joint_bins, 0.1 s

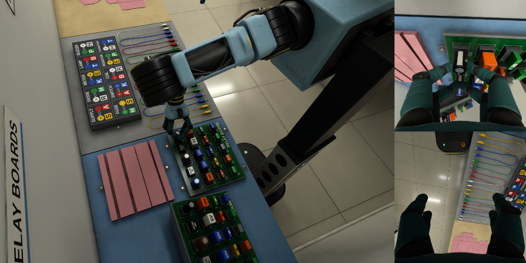R joints 96 -3 -84 69 94 -98 -17, 460 83 1183, 0 0 -100, 0 100 0, 112, tips 19 -66 131, 19 66 131, -19 66 131, -19 -66 131. L joints 32 84 -84 116 -111 74 -62, 169 398 872, -46 14 -88, -20 -98 -5, 17, tips 19 16 129, 19 -18 130, -19 -5 126, -19 4 126. Torso joints 841. Base. Camera -224 670 1684, 39 -36 -85, -55 -83 10

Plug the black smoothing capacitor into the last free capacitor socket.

128 128 128 128 128 128 128 255 128 128 128 128 128 128 128 128 128 128 128 128 128 127 128 127 128 127 128 5 128 128 128 128 128 127 128 128 128 128 128 128 128 128 128 128
